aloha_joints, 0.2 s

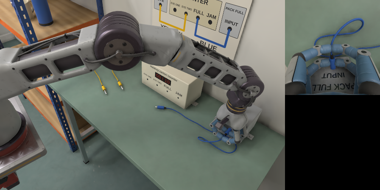R joints 33 67 52 0 61 -128, 903 -412 34, 0 0 -100, -9 100 0, 0, tips 18 -8 130, 18 4 130, -18 11 129, -18 -12 129. Torso joints 430. Camera 376 -626 693, 44 59 -68, 79 -61 -1
[0.580, 1.176, 0.910, 0.002, 1.058, -2.239, 0.00, 0.018, -0.008, 0.130, 0.018, 0.004, 0.130, -0.018, 0.011, 0.129, -0.018, -0.012, 0.129, 0.430]

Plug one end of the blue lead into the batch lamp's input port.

[0.581, 1.176, 0.907, 0.001, 1.062, -2.240, 0.00, 0.018, -0.006, 0.127, 0.018, 0.002, 0.126, -0.018, 0.004, 0.126, -0.018, -0.005, 0.126, 0.430]
